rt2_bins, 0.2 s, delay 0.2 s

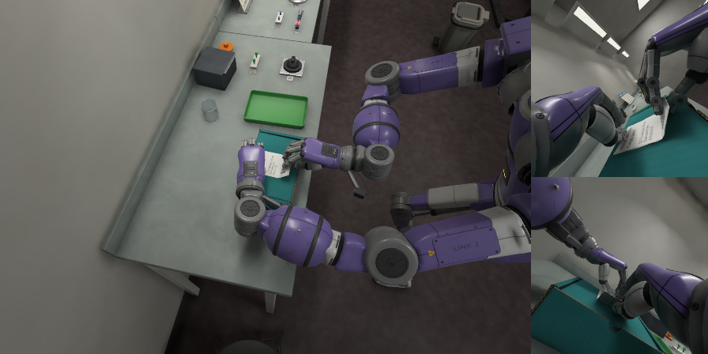R 585 81 90, 71 -2 -71, 70 -2 71, 0, tips 16 41 124, 22 52 125, 4 52 125, -13 50 121. L 673 70 89, 15 -65 -74, -16 72 -67, 9, tips 15 -37 123, 21 -61 126, 4 -62 125, -12 -62 122. Base. Camera 552 501 765, 11 -48 -87, -98 -21 -1

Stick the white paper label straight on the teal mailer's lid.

0 128 128 128 128 128 128 255 128 128 128 128 128 128 128 129 129 128 127 128 128 128 128 128 128 128 197 128 132 128 128 128 128 128 128 128 128 128 128 128 128 128
